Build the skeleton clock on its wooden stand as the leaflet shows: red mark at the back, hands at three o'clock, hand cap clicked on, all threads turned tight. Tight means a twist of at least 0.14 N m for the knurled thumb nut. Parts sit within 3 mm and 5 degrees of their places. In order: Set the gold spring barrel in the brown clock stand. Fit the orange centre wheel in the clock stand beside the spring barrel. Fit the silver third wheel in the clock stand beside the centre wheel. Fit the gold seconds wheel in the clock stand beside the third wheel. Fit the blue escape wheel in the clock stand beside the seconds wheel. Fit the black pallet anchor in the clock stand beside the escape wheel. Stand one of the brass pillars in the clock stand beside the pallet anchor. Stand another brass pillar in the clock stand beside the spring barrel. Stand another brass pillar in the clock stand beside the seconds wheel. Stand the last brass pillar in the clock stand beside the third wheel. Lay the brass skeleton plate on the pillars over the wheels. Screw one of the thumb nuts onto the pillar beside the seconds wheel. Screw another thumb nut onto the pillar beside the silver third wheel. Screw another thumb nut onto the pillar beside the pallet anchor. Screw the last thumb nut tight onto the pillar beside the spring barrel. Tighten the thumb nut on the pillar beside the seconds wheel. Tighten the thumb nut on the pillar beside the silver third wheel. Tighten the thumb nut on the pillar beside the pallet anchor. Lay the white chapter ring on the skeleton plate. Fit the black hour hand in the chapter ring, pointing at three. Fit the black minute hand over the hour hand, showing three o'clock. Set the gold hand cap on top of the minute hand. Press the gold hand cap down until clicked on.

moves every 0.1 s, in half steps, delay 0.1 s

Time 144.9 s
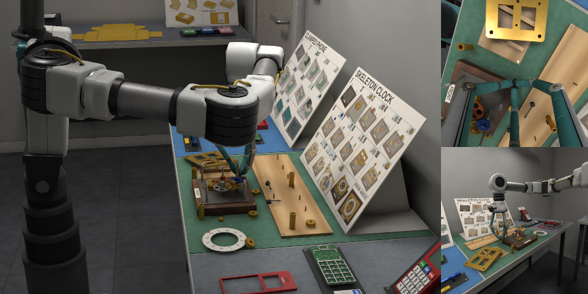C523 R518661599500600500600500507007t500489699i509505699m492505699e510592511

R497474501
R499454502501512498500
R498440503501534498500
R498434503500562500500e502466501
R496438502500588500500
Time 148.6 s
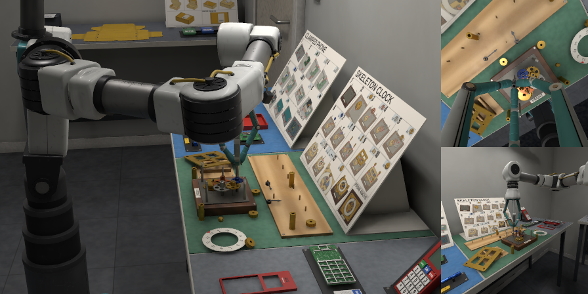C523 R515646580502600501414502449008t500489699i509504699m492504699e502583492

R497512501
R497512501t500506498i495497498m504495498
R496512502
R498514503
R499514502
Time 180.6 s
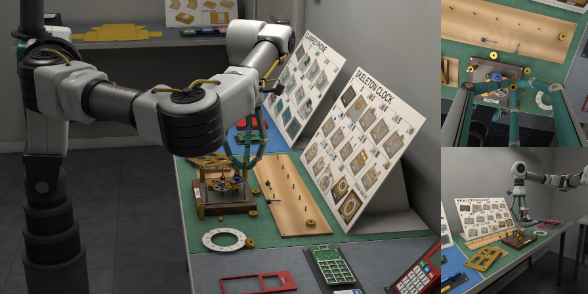C523 R520641564501600500482500402008t500488699i508504699m491505699e494583480

R497504501
R499504502
hold
R498506503t500506498i495495498
R496508502
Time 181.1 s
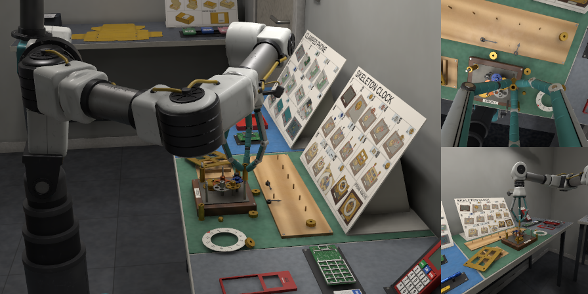C523 R520642564501600500483501402008t500488699i508504699m491505699e493583480

R496512502
R497512501
R499514502
R499514502
R499514502
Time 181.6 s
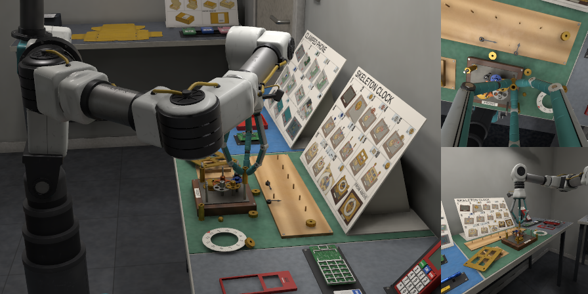C523 R520645564501600500482501402008t500488699i508504699m491505699e493585480

R496514502
R496514502i494496498m505495498
R496514502
R497512501
R497512501
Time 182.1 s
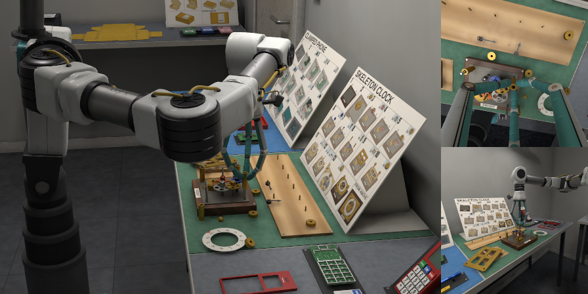C523 R520648564501600500482501402008t500488699i508504700m491504699e493586480

R499512502
R499514502
R499514502
R496514502
R496514502
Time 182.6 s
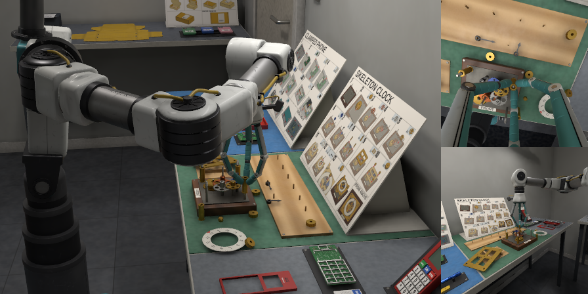C523 R520651564501600500482501402008t500488699i508504700m491504699e493587479

R496514502
R499514502
R499512502
R499510502
hold
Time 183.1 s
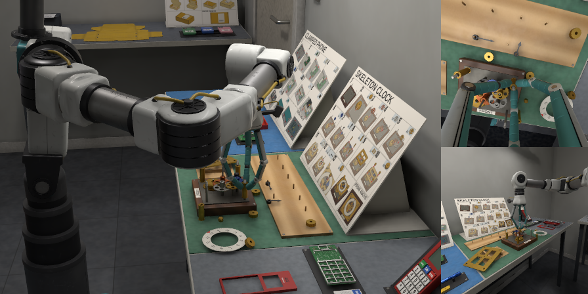C523 R520654564501600500482500402008t500488699i508504700m491504699e493588479

hold
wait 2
Rt500505498i496497498m504496498
Rt500502500i499499500m501499500
Rt500499500i501500500m499500500
Rt500498500i501501500m499501500
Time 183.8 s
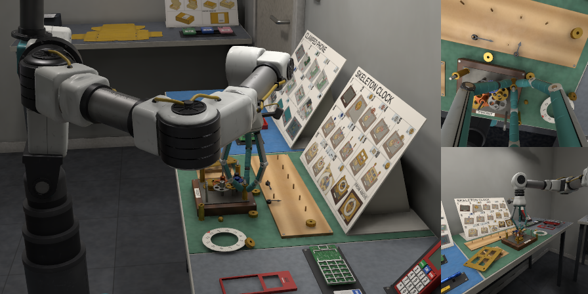C523 R520655564501600500482501402010t500487699i509505700m490505700e493589479

Rt500498500i502501500m498501500
Rt500498500i502501500m498501500
Rt500495500i506503500m495503500
Rt500497500i506503500
Ri504503500
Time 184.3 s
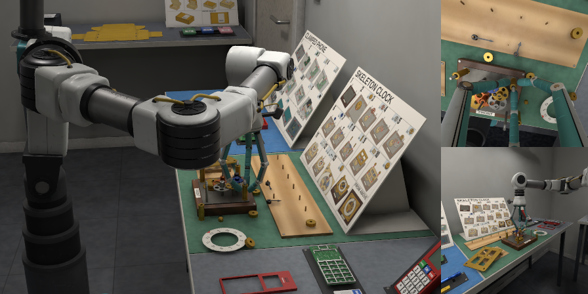C523 R520655564501600500482501402021t500482699i514508700m485508700e493589479

Rm499501500
R497494501
R491470499500506500500m500501500
R480444494500516500500
R448438480500548500500
R415452462499582502500e455478448
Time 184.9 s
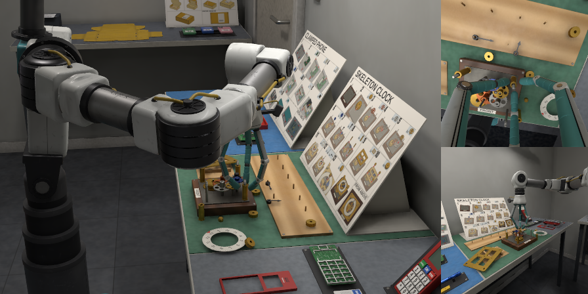C523 R518651563501600501478501402023t500482699i516509700m484509700e492587478

R386488450499608502500e438490432
R378522445499618502500e428502428
R393548452499604502500e433514438
R418556464499582502500
R448542480501552503500
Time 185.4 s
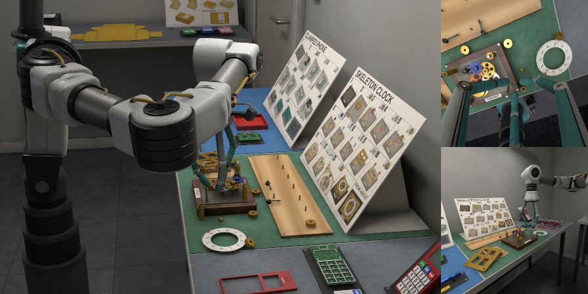C523 R499651554501600500423501437023t500482699i516509700m484509700e481587467

R474524492
hold
hold
hold
hold
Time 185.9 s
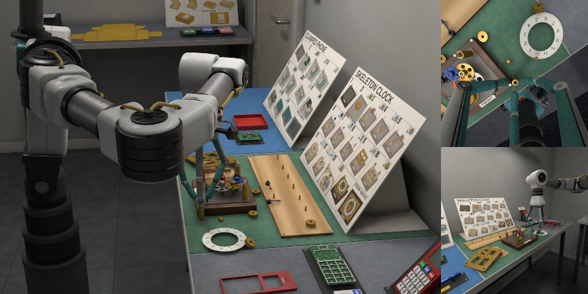C523 R494656552500600500413500451023t500482699i516509700m484509700e479588465

R497510501
R498522499498498499500
R498532499
R498532499
R497522501
hold
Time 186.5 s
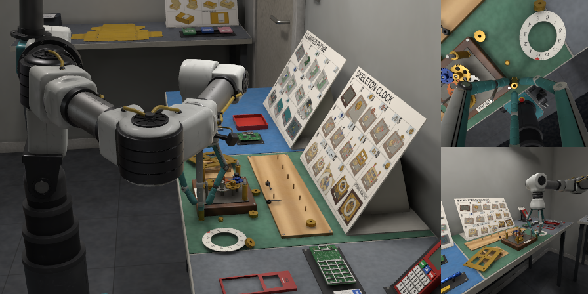C523 R494661552500600500413500450023t500482699i516509700m484509700e478590465

hold
hold
hold
R498500503500502500500t500504500i495497499m505497500
hold
Rt500504500i495497500
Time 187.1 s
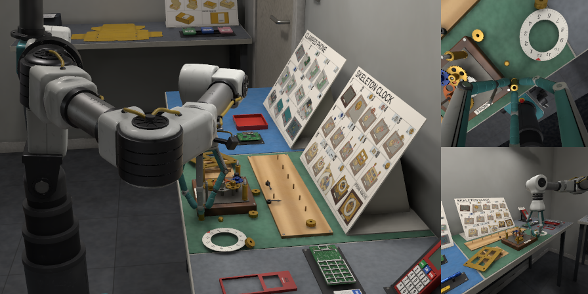C523 R494662552500600500413500450016t500485699i512507699m488507700e478590465

Rt500504500i496498500m505497500
Rt500504500i496498500
Rt500504500i495497500m505497500
Rt500501500i497498499m503498499
Rt500505498i492496497m509495496
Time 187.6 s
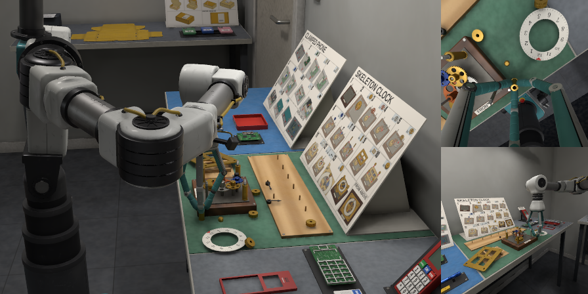C523 R494662552500600500413500451010t500488700i510505700m490505701e478590465

hold
hold
Rm508496497
hold
R499494502
R499482502
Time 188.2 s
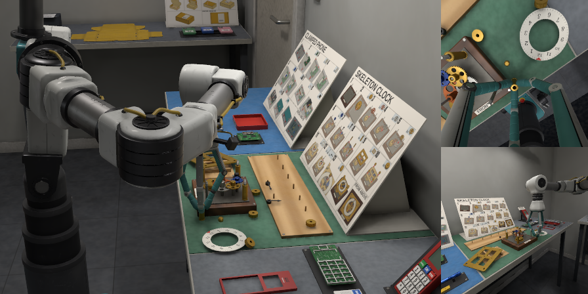C523 R494662552500600500413500451008t500489699i509505700m491505700e478590465

R499462502
R498430503
R498404506500498500500
R502388523497496501500e527460521
R508392539497494501500e544456539
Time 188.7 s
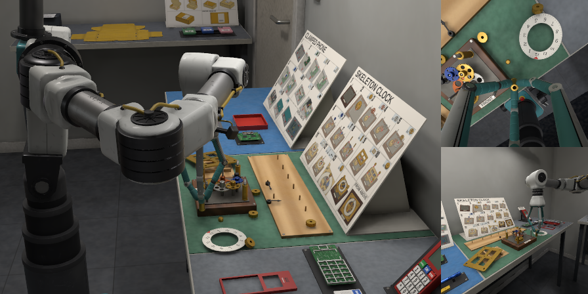C523 R495652552500600500413500450008t500489699i509505700m491505700e480586466

R514424555497494501500e557468555
R514462558
R509488544
R504498527499498502500
hold
